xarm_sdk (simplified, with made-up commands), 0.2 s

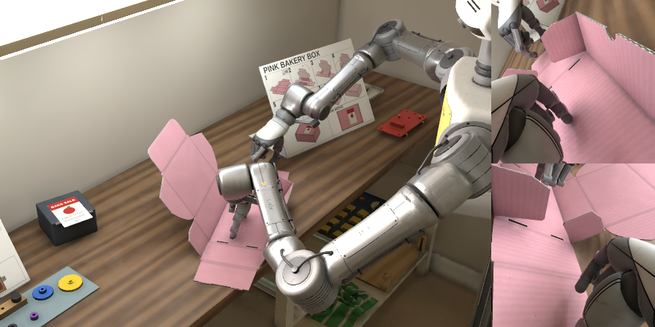R 602 -261 23, 15 8 -99, 53 84 14, 30, tips 14 19 122, 16 83 123, 7 47 81, -11 44 71. L 594 38 18, 14 -1 -99, -1 100 -1, 53, tips 11 -3 134, 16 -98 136, 7 -47 80, -10 -44 71. Base. Camera 223 1409 1063, 22 -83 -52, -96 -26 2
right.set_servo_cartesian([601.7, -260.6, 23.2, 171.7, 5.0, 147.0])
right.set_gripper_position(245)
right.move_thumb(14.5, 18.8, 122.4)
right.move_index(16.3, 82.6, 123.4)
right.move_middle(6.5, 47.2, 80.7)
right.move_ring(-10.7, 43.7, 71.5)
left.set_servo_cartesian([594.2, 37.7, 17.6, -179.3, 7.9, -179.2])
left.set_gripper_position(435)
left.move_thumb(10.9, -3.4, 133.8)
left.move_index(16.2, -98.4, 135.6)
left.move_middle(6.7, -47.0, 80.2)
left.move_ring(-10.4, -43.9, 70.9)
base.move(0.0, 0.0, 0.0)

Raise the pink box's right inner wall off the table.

right.set_servo_cartesian([603.5, -262.0, 10.1, 172.2, 4.4, 147.0])
right.move_thumb(14.6, 18.7, 122.3)
right.move_index(16.1, 82.7, 123.4)
right.move_middle(6.5, 46.5, 80.1)
right.move_ring(-10.7, 43.7, 71.6)
left.set_servo_cartesian([592.5, 39.2, 4.0, -180.8, 7.3, -179.6])
left.set_gripper_position(312)
left.move_thumb(10.9, -6.3, 134.5)
left.move_index(19.2, -93.0, 136.5)
left.move_middle(6.7, -47.0, 80.7)
left.move_ring(-10.4, -43.9, 71.0)
